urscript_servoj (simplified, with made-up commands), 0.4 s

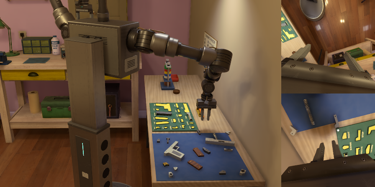R joints 63 67 -99 99 -58 -15 85, 385 -483 66, -1 0 -100, -55 84 0, 25. L joints -4 139 22 117 -74 49 135, 366 429 578, 0 0 -100, 0 100 0, 110. Torso joints 867. Base. Camera -1204 -1049 863, 78 51 -36, 54 -84 0
right: servoj([1.0934, 1.1641, -1.7268, 1.7215, -1.0049, -0.2644, 1.4887])
right: rq_move(197)
left: servoj([-0.0680, 2.4256, 0.3791, 2.0346, -1.2982, 0.8507, 2.3609])
left: rq_move(0)
set_torso([0.867])
set_base([0.000, 0.000, 0.0000])

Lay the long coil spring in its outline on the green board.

right: servoj([0.9880, 1.3267, -1.7434, 1.6562, -0.8452, -0.1911, 1.2714])
left: servoj([-0.0709, 2.4261, 0.3781, 2.0317, -1.2977, 0.8497, 2.3585])
set_base([0.000, 0.000, -0.0003])
